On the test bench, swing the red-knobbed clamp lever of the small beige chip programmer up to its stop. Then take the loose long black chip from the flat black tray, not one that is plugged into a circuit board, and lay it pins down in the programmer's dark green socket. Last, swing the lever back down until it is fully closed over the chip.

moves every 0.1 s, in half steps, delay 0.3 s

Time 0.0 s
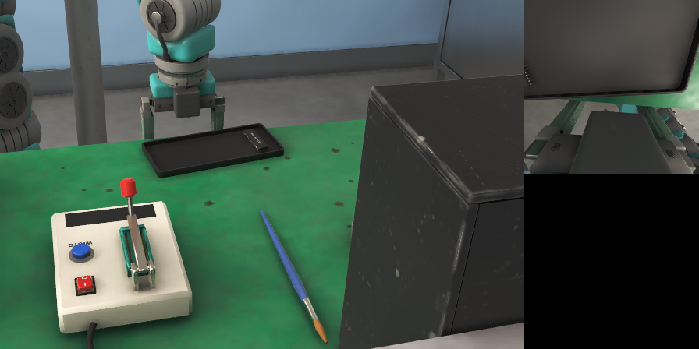C531 R479640480500600500404500474080e427556509

hold
R500498500e495500491
Re489500476
Re483500466
Re484502463
Re485504465
Re487506464
Re486508462
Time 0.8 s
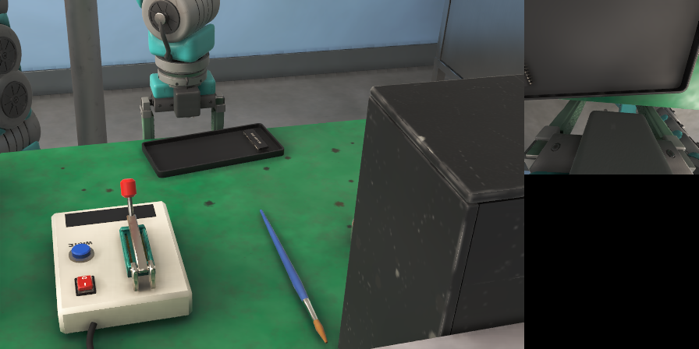C531 R479640480500600500404500474080e424556502

Re488510463
R497498499e491512464
Re491514464
Re493514463
Re496516463
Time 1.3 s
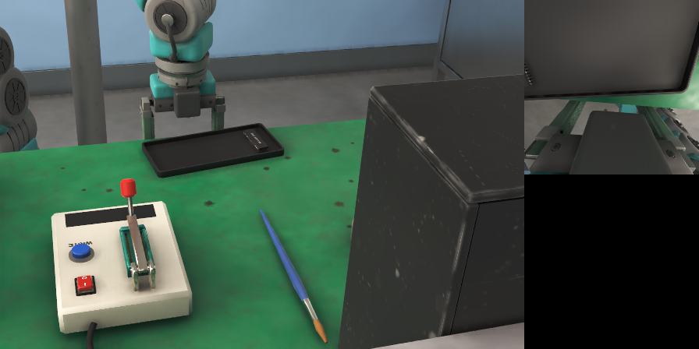C531 R479640480500600500404500474080e420559492

Re498518464
R498498501500500500460e498518467
R492480507495500498460e491502491
R484458512489500497460
R475434516484498495460
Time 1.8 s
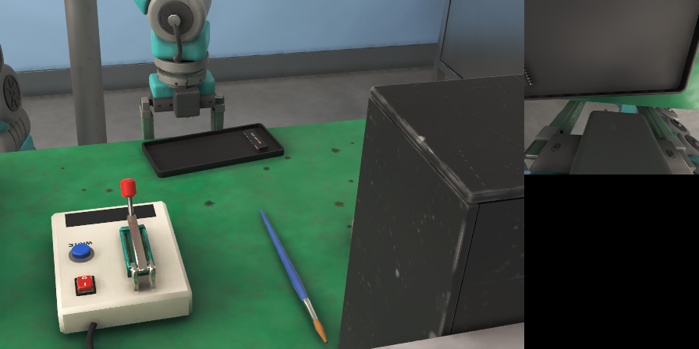C531 R479639480500600500403500474080e418563482

R471418521479498496465
R470410524476500495500
R467408523478500494500
R469406510478500494500
R472406491476500495500
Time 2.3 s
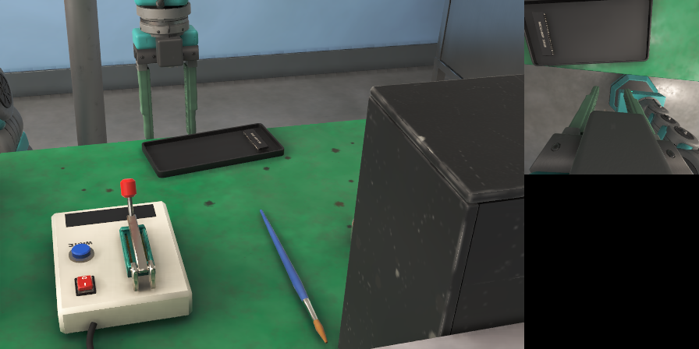C531 R472621485505598483404500473037e409555496

R481422458479500496500e486480561
R493440426482500496500e502486545
R503464407487500498500e515494506
R509480397490500499500e520500470
R511488393492500498500
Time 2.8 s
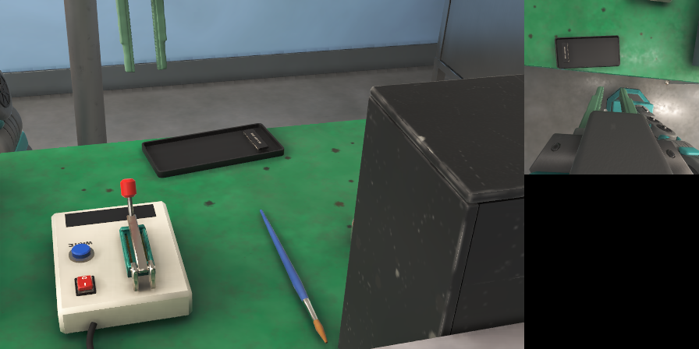C531 R467599478510593465404500473029e402548511

R512492395492498498500
R510492396492500498500
R512490395492500498500
R512490395492500498500
R510492396492500498500
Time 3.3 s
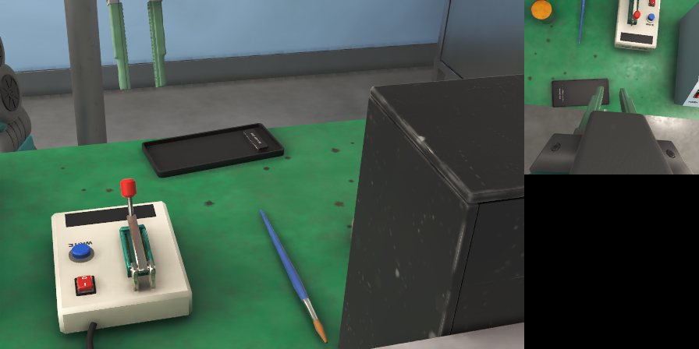C531 R470595450512590459404500472029e408549501

R510492398492500498500
R511490405492500498500
R507494427
R503496452
R501496477
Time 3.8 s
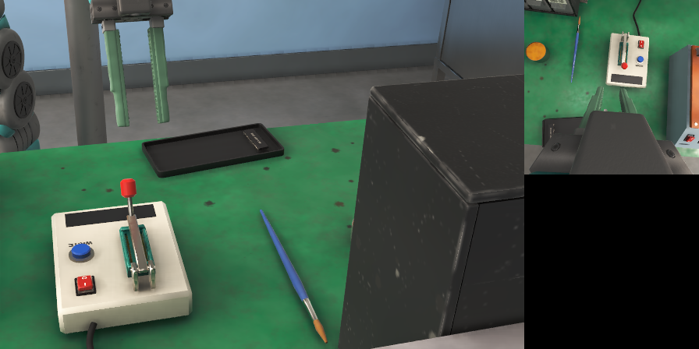C531 R474592423513588454404500472029e419551488

R501498493497500499500
hold
hold
hold
hold
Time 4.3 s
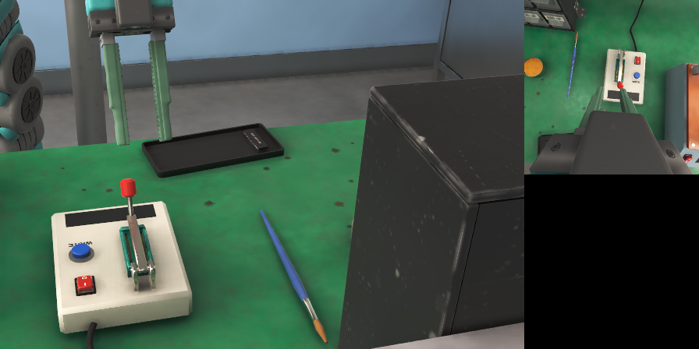C531 R475592416514587453404500472029e421552485

hold
R497498502
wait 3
R489512492500500500494e487508489
R481526483500502500500e476512481
R481538474
R483546470500502500500
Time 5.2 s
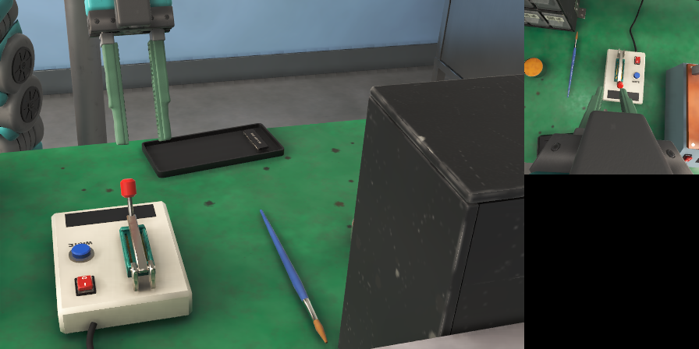C531 R475592416514587452404500472029e420552484

R492540477
R496526484499502498500
R498512492
hold
hold
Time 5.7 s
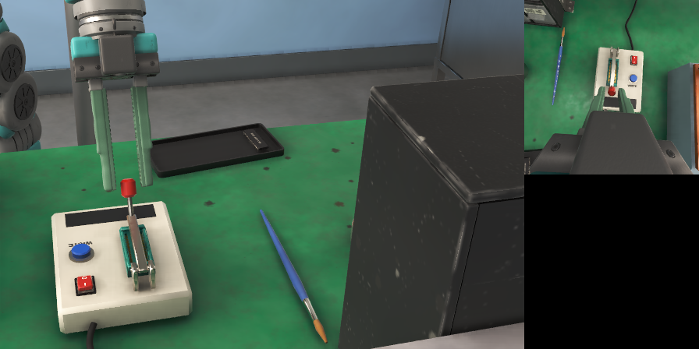C531 R471603409513587452404500474023e415556479

R499498503500500500488
hold
R498498501
hold
hold
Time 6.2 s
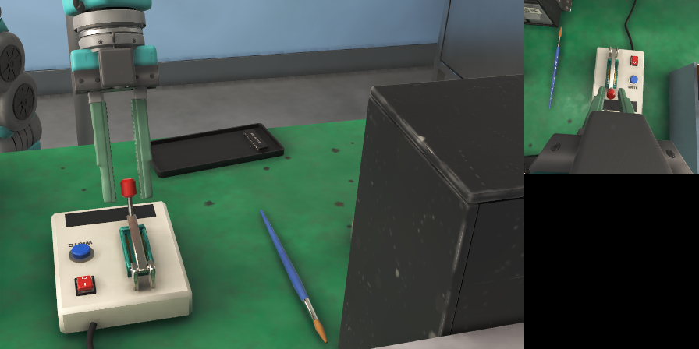C531 R472604409513587452403500474023e416556479

hold
hold
R496498500500500500497
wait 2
R497490499497498499500
R499480494
R500466488495500498500
R504456479490500499500
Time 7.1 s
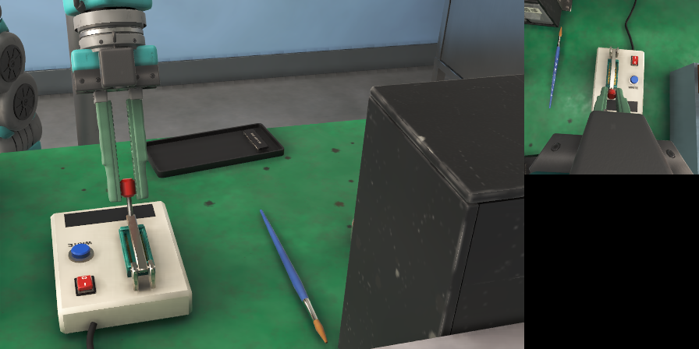C531 R472604409513587452403500474014e415556479

R507450467487500498500
R510448456486500496500
R512452443485500494500
R514460435484502495500
R515470428484502495500
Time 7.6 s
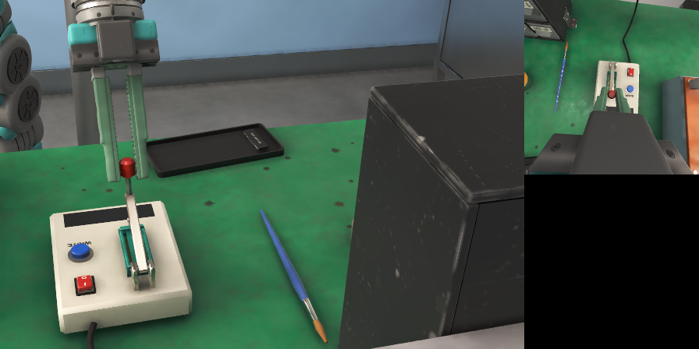C531 R473593403515583446404500473015e421554479

R516482427485500497500
R514494430489500497500
R514504439
R510508453
R508510466e542526477
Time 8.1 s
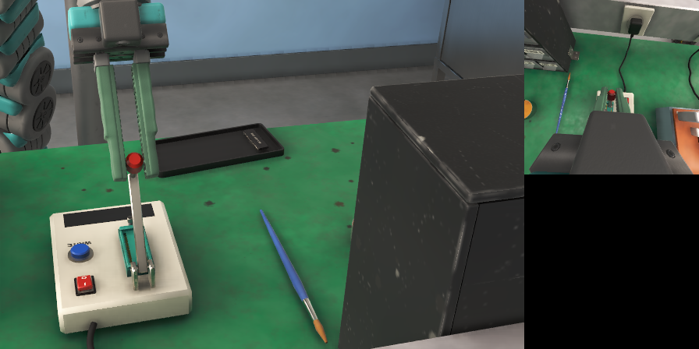C531 R478585385518575437404500473015e433558472

R504508479
R504506486
R501504490
R500502496500500500512
hold
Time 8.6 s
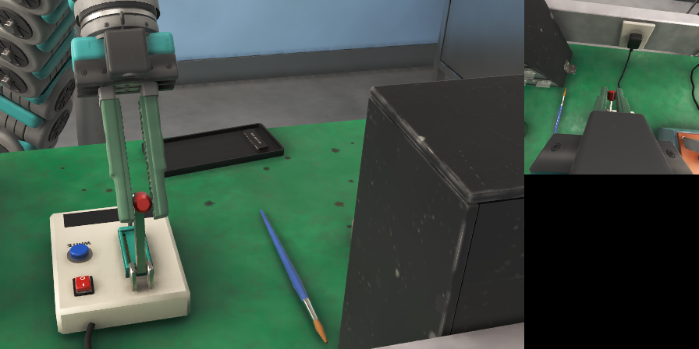C531 R481587375518575436404500473014e442563466

hold
hold
hold
hold
hold
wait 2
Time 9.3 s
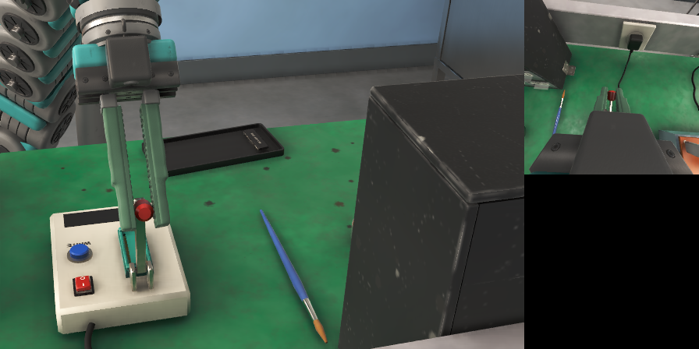C531 R481587374518575436404500473014e443564465

hold
hold
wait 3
R492478518
R489462538
R493462566
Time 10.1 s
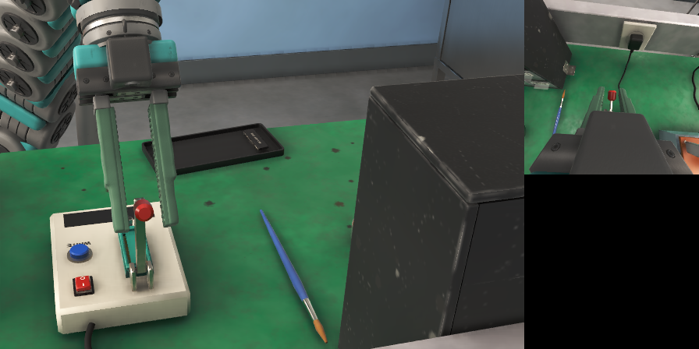C531 R481587374518575436404500473026e443564465

R503478588505498502500
R513500598508496502500
R524526596511496503500
R526534600511494503500
R527536602513494502500
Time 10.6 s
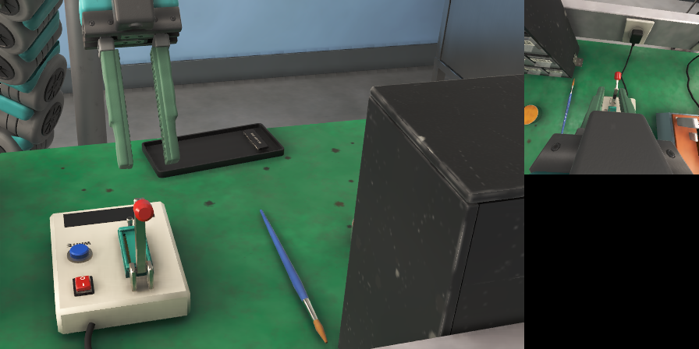C531 R482582392518576438404500472026e434556477

R527534602513494502500
R529534601511494503500
R529536601511494503500e494498531
R527534602513494502500
R529536601513494502500
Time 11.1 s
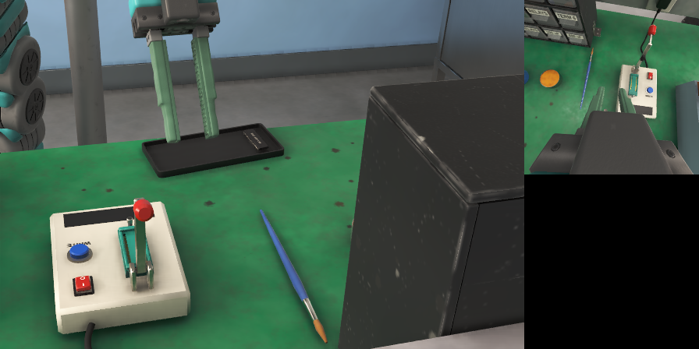C531 R489591419518581445405499467026e427552489

R528536599511496503500
R528538599512494505500
R528540599514494504493
R527540597513496502500
R526540591511496503500e515504523
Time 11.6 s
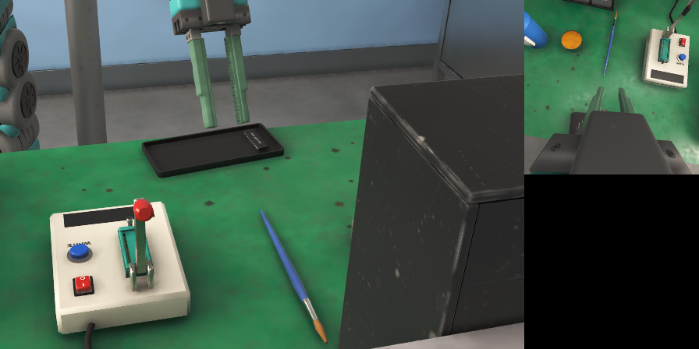C531 R496602447518587453407499463026e427552499

R520536573508496502500
R514526554507496501500
R507512528
R502502508503498501500
hold
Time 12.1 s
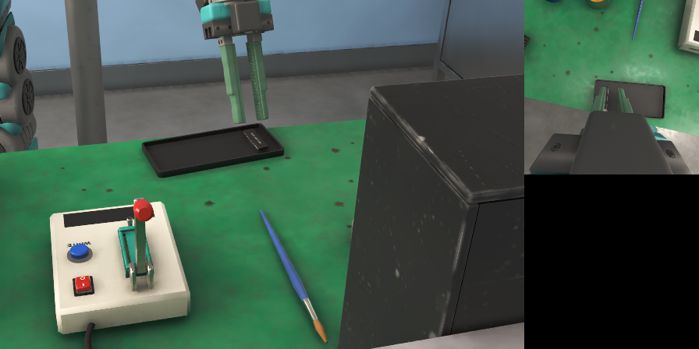C531 R502612469518590460409500459019e430553506

hold
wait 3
R500498500
hold
hold
hold
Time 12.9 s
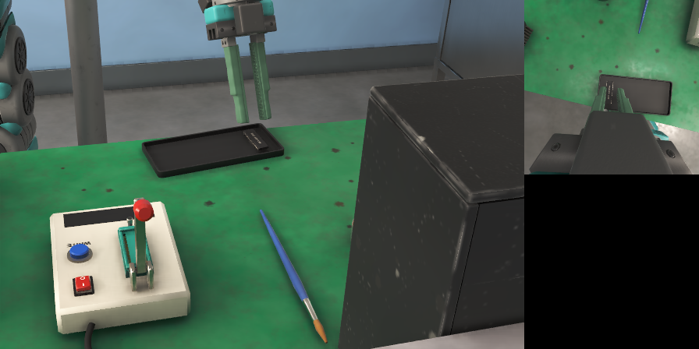C531 R503612470517591462409500459019e431553506

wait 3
R503518496500502500500
R506536494500504500500
R503532498
R500518500
R500508500
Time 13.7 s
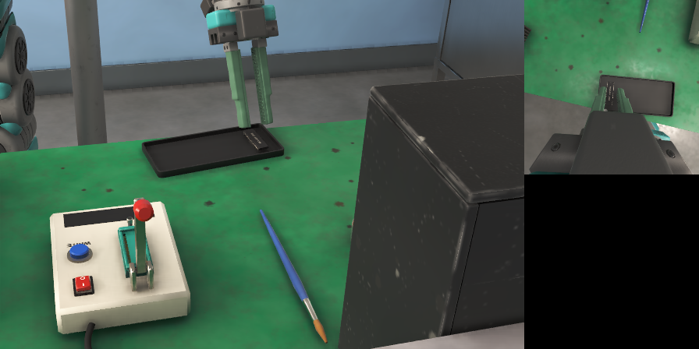C531 R504616469517591461408500460019e432554506

hold
hold
hold
R497498499500500500480
hold
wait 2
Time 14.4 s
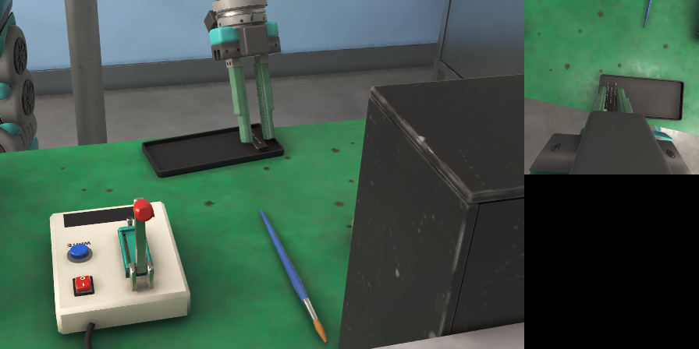C531 R504619469517591461408500460019e432554506

hold
hold
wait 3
R496476493
R490452483
R483440461500502500500
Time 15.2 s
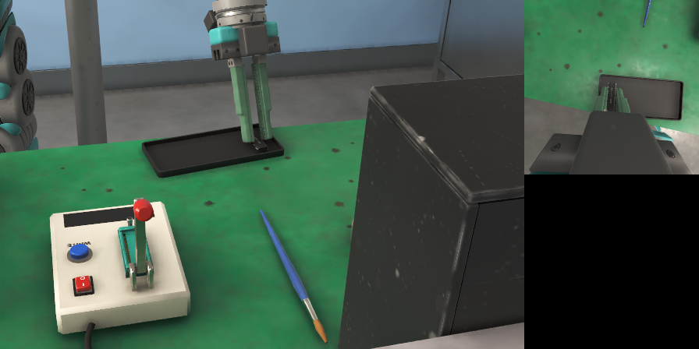C531 R504619469517591461408500460014e432554506

R475440438500504500500
R467456420500506500500
R461476410498506501500e487504452
R458490404498506501500
R460496403498506501500
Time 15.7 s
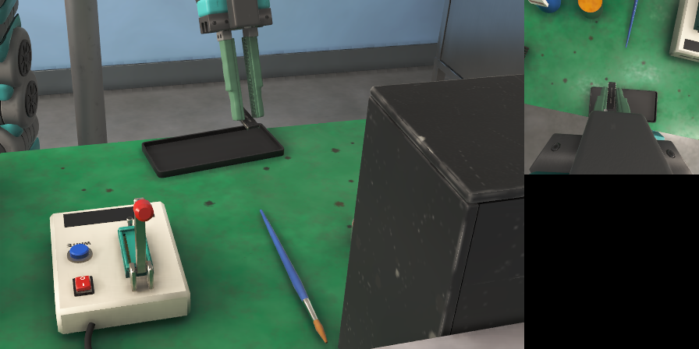C531 R499605456516591462407501462014e431552500

R460498403497506499500
R460498403497506499500
R458496404498506501500
R459496406498506501500
R461496405
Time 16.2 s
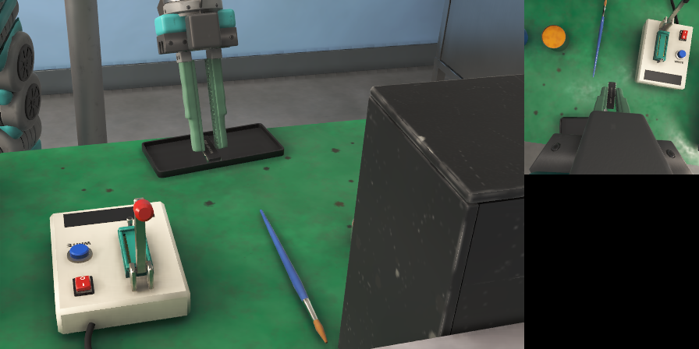C531 R488603429514591461405501467014e427554486

R461496405497504499500
R463508413498506501500
R468516426
R479520450497504499500
R488518475497502499500
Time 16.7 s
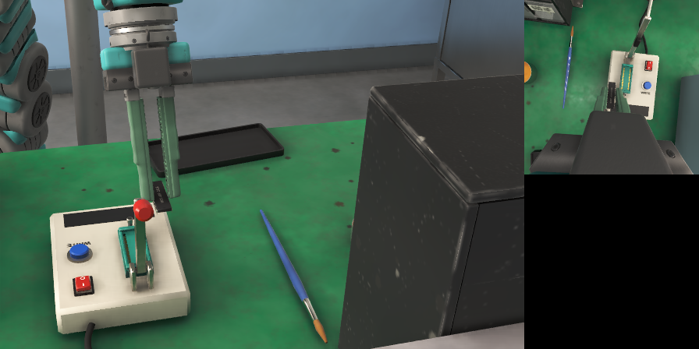C531 R478603403512591461404501472014e430558473

R494510494
R498502501
hold
hold
hold
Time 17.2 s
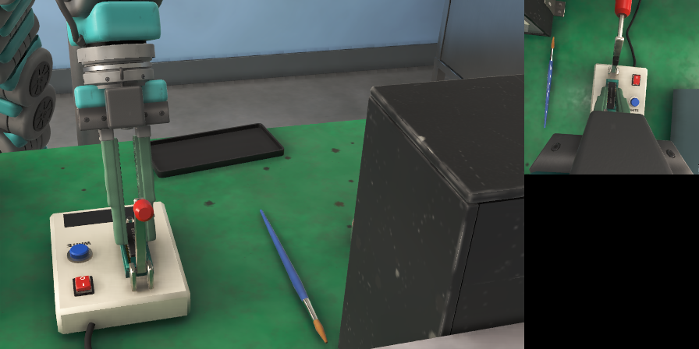C531 R475607396511591459404500473014e429560469

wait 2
R498502501
R496504500500502500500
R496506500
R498504501
R498502501
R498502501
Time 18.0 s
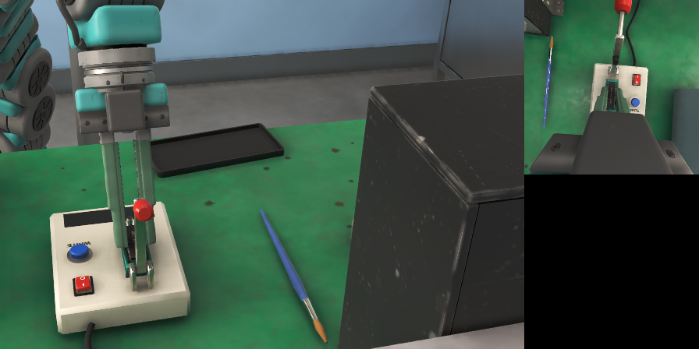C531 R475609396511591459403500474014e428561468

hold
hold
R498500501500500500510
R498500501500500500506
hold
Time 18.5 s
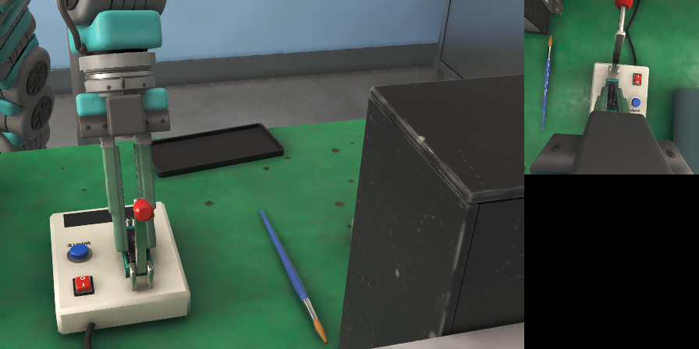C531 R475609396511591459403500474014e428561468

hold
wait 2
R500496500
R500480496499500498500
R500458488495500498506
R504444475487500498500
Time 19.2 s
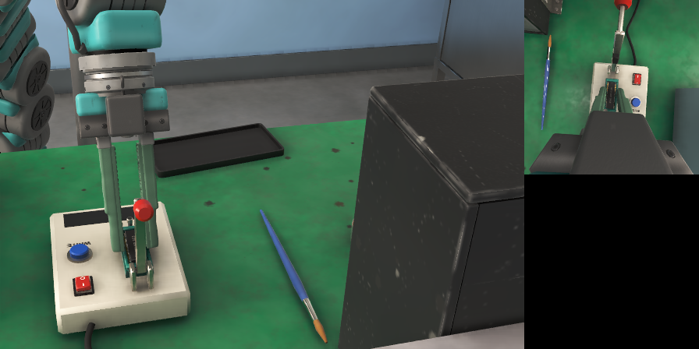C531 R475609396511591459403500474020e428561468

R508440461482500496500
R506452465484500495500
R502466476488500495500
R500482488
hold
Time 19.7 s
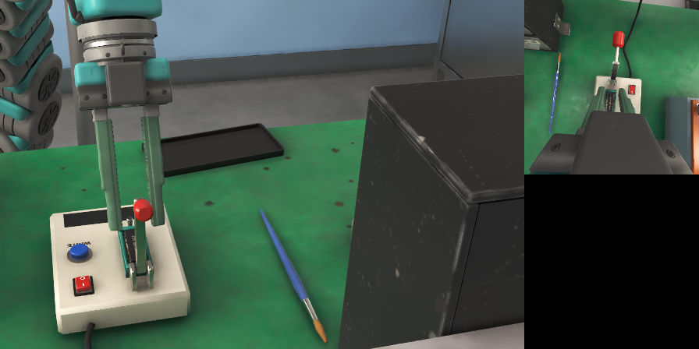C531 R477597389513586451404500474026e435560469

hold
hold
hold
hold
hold
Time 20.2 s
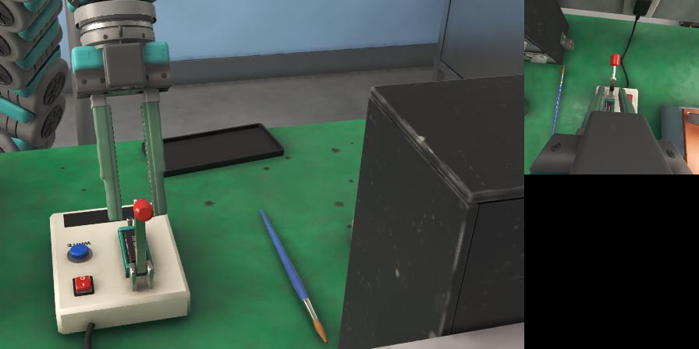C531 R477594387515584448404500474026e436560469

hold
R502490487495500498497
R506482469489500497497e515510494
R510474456484500495500e524514489
R511468450481500495500
R506474458483500498500
R502482471487502498500
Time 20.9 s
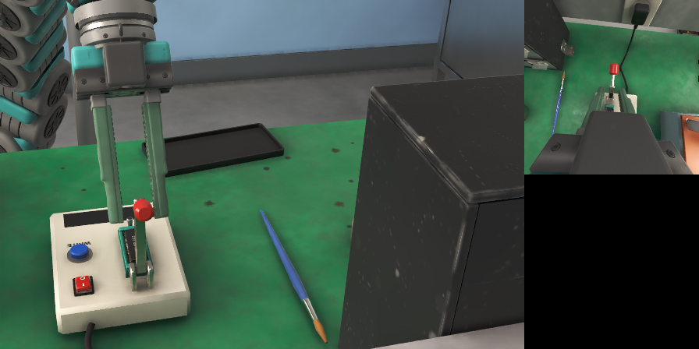C531 R479591381516580443404501473023e439562468

R501490486
R500494496
hold
R498498501500500500489
hold
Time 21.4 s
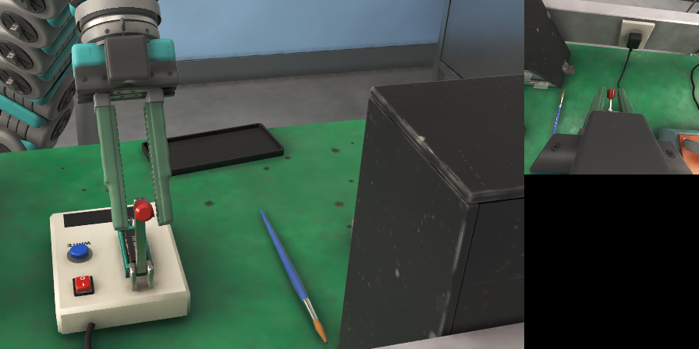C531 R481587374517575436403500474023e443563466

hold
hold
hold
hold
hold
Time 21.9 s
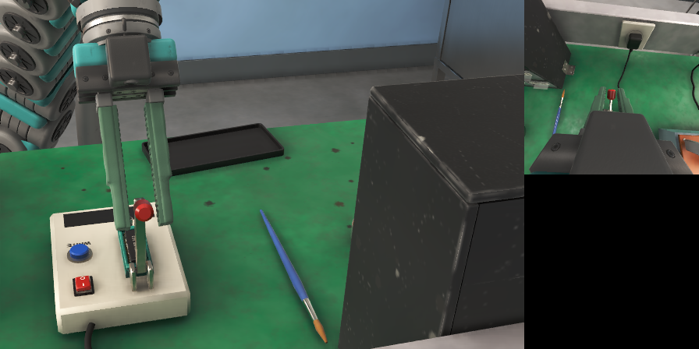C531 R481587374517575436403500474014e443563466

R497498502499500498497
hold
hold
hold
R496494509
R492492518
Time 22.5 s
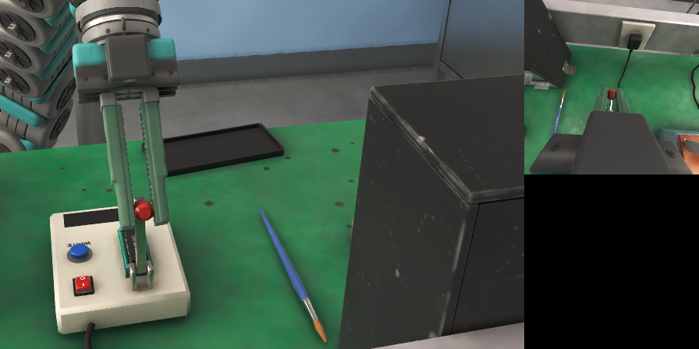C531 R481587374518574436403500474014e442563466

R488488532
R486488545
R482492558504500503500
R481498568508500502500
R479510573511500503500
R479522573514498504500
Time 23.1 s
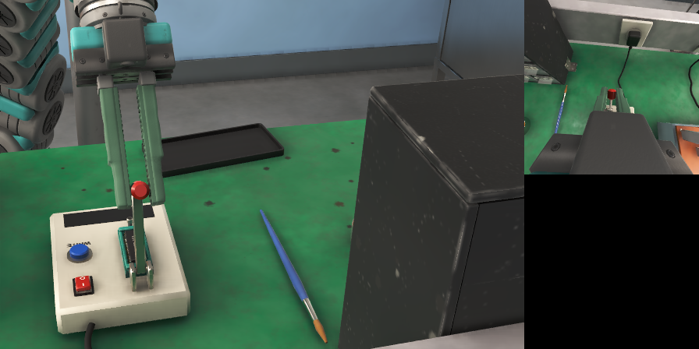C531 R479585382518574435403500474015e431558472

R481534568515498503500
R483542560515500503500
R486548549515500503500
R488546536514500504500
R491540525511500503500
